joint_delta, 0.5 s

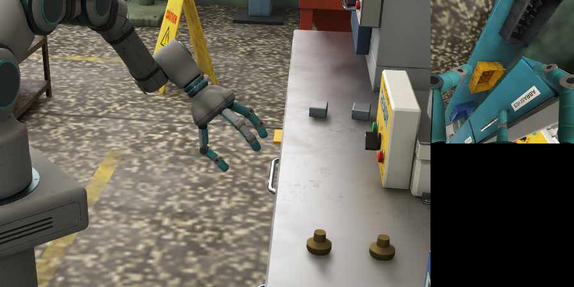R joints -33 61 27 46 -52 62 110, 736 185 712, 35 -60 -72, 57 -47 67, 131, tips 0 -75 179, 66 38 179, -65 38 180. Camera -321 -1046 1444, 56 72 -41, 79 -61 1

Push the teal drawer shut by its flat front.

R460490488500530539500553t500467499i526515499m474515499
